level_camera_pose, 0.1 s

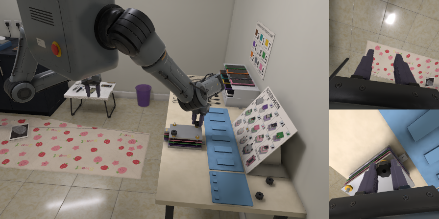R 200 731 1089, 0 100 0, 85 0 -53, 29. L -370 641 1204, 2 100 0, -100 2 -2, 44. Base. Camera 828, 2 52 86, 100 -3 0
R550683522500600500585500447029 L407660551502600500400502498044 B500500500

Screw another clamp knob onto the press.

R550683522500600500583500445022 L408660551
